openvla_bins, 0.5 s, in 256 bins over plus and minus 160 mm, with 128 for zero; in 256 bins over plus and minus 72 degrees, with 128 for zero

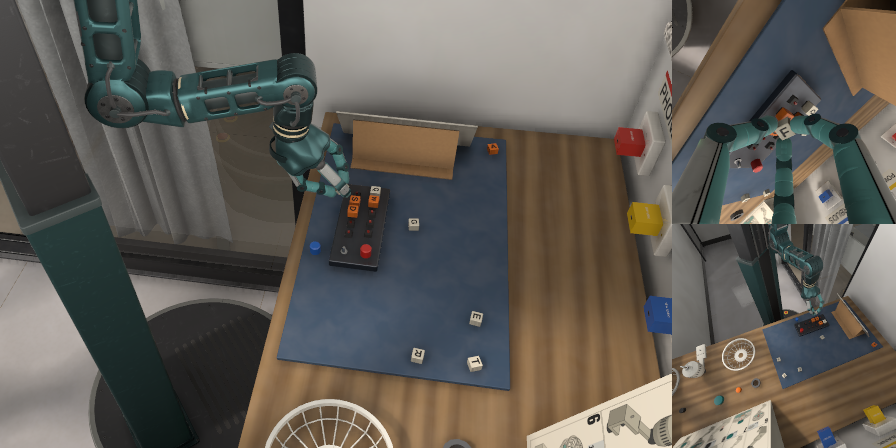R 5 -68 1201, 55 53 65, 84 -40 -38, 17, tips 0 -17 152, 14 8 152, -15 9 153. Base. Camera 932, -1 -66 -75

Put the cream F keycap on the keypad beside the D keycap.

134 136 119 179 182 192 4 128 128 128 128 128 128 127 127 127 128 128 128
